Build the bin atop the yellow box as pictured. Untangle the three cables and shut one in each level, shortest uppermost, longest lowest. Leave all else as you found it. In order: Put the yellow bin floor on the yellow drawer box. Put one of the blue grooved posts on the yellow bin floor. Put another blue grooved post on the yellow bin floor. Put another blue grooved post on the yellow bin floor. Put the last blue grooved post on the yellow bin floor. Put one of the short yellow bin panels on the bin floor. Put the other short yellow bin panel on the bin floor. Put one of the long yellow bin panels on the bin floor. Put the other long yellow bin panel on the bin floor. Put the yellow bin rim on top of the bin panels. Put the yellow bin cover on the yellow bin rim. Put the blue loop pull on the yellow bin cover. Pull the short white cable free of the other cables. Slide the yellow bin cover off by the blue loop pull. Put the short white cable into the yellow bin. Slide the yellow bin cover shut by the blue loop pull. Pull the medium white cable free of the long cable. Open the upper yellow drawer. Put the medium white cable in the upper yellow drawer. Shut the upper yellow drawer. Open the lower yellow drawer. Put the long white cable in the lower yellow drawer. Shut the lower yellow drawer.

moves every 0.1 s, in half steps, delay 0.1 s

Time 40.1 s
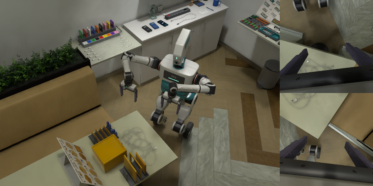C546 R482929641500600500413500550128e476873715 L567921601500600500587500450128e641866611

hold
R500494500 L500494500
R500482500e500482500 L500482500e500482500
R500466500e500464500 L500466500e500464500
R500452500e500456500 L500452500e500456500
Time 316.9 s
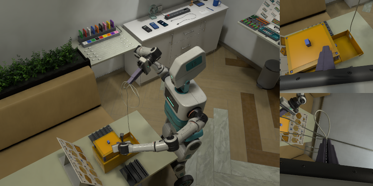C546 R486793546437542435471409470003e504808648 L466919519477574563594500535000e554849475

R493598496520500480500
R494598494521500482500
R493596496520500483500
R496596496518500482500
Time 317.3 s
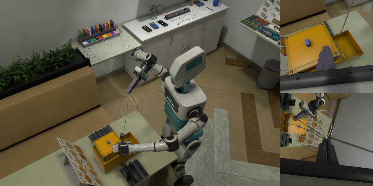C546 R484815546444560442458420457004e500813645 L466919519477574563594500535000e554849475

R494590497517500483500
R496556499511500489500
hold
R500500500
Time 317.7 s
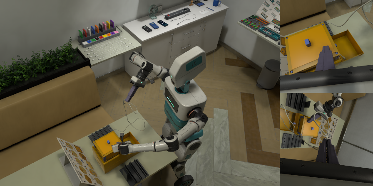C546 R483832545452572450450431448003e496818643 L466919519477574563594500535000e554849475

hold
hold
hold
hold
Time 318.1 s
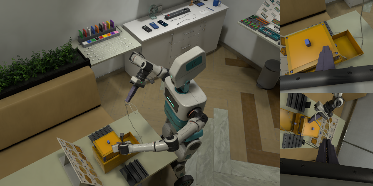C546 R483832545452572450450431448003e496818643 L466919519477574563594500535000e554849475

R500498500
hold
hold
hold
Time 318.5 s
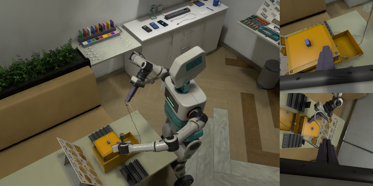C546 R483832545452572450450431448003e496818643 L466919519477574563594500535000e554849475

hold
hold
hold
hold
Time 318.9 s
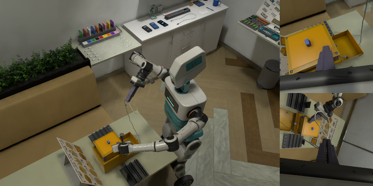C546 R483832545452572450450431448003e496818643 L466919519477574563594500535000e554849475

hold
hold
hold
hold
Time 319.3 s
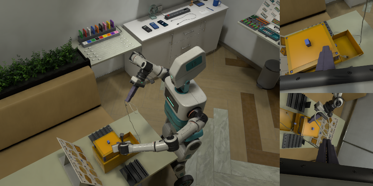C546 R483832545452572450450431448003e496818643 L466919519477574563594500535000e554849475

hold
hold
hold
hold
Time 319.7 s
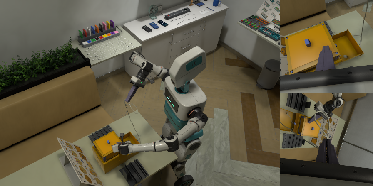C546 R483832545452572450450431448003e496818643 L466919519477574563594500535000e554849475

hold
hold
hold
hold
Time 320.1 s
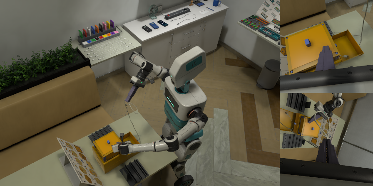C546 R483832545452572450450431448003e496818643 L466919519477574563594500535000e554849475

hold
hold
hold
hold
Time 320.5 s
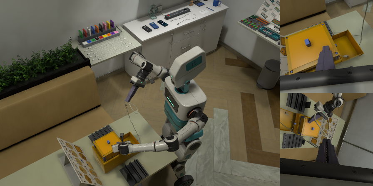C546 R483832545452572450450431448003e496818643 L466919519477574563594500535000e554849475

hold
hold
hold
hold
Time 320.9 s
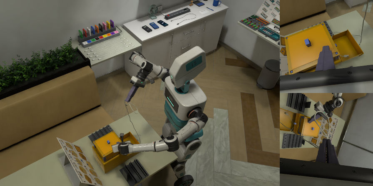C546 R483832545452572450450431448003e496818643 L466919519477574563594500535000e554849475

hold
hold
hold
hold
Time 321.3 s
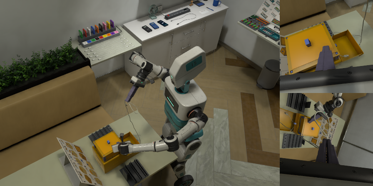C546 R483832545452572450450431448003e496818643 L466919519477574563594500535000e554849475

hold
hold
hold
hold
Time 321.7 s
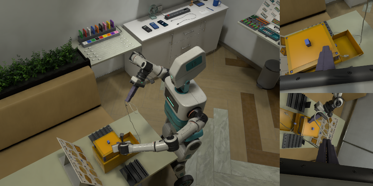C546 R483832545452572450450431448003e496818643 L466919519477574563594500535000e554849475

R520472528496500504500e513486530
R541444558490500510500
R551428571487500513500
R544426567486500514500
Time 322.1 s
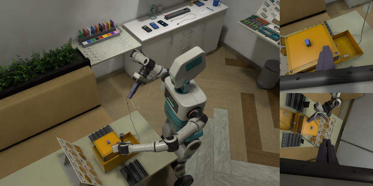C546 R487826551449568447453427451003e499815649 L466919519477574563594500535000e554849475

R535418558484500515500
R528408551483500517500
R518398544482500518500
R508392537479500521500
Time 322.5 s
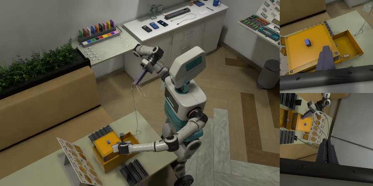C546 R496808564442555440462416461003e504812660 L466919519477574563594500535000e554849475

R503388531476500524500
R501386530473500527500
R500384525470500527500
R500382523470500527500e517494520
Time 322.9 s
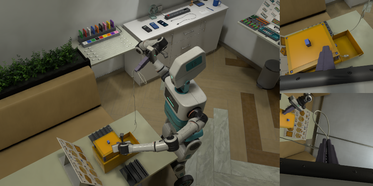C546 R497784572434533432477406476003e508809665 L466919519477574563594500535000e554849475

R500382517472500528500e517490514
R499380513472500528500
R497380506472500528500
R497380500472500528500
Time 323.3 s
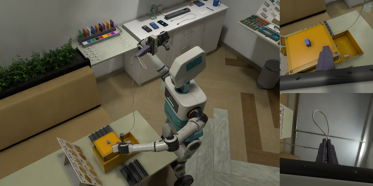C546 R497758576431504428497400497003e512807668 L466919519477574563594500535000e554849475

R497380494470500527500
R494380491473500524500
R493382487476500524500
R492382486476500524500e511480466
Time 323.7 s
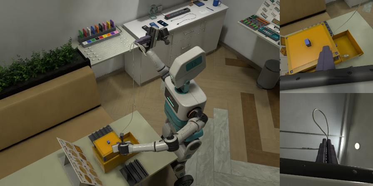C546 R497732576432477430516403517003e513804663 L466919519477574563594500535000e554849475

R489384483476500524500e513480462
R489384480476500524500e512480452
R487388473474500525500e510482442
R486392466470498527500e509484435
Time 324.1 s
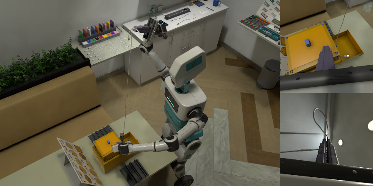C546 R495706573438455436531411532003e516798653 L466919519477574563594500535000e554849475

R485400450465496530500
R483414435463492534500
R488436428472490528500
R490454433484490515500
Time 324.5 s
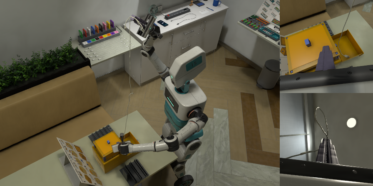C546 R492684564452429448548430553003e518796637 L466919519477574563594500535000e554849475

R493460442490490507500
R496476462493494504500
hold
R496500499
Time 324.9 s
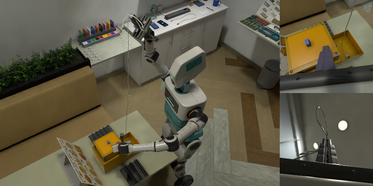C546 R491675552462421452550439562003e526795620 L466919519477574563594500535000e554849475

R496500501
hold
hold
hold
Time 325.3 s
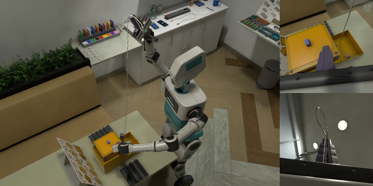C546 R491675552462421453550439562003e526795619 L466919519477574563594500535000e554849475

hold
hold
hold
R494534489504500496500
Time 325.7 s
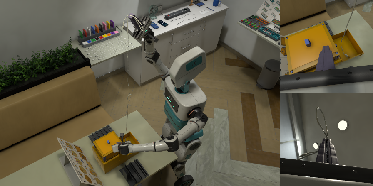C546 R491675552462421453549439562003e526795619 L466919519477574563594500535000e554849475

R490568479510500493500
R489588477516502487500e439528549
R500598475524504479500e467510552
R514602472533508470500
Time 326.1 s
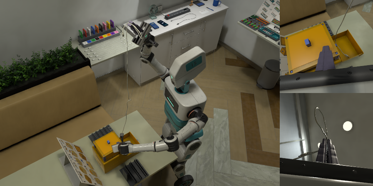C546 R489690548455428447545430556003e514800629 L466919519477574563594500535000e554849475

R521600470540512466500
R531598472538510468500
R541598473533506473500
R533576482521502482500
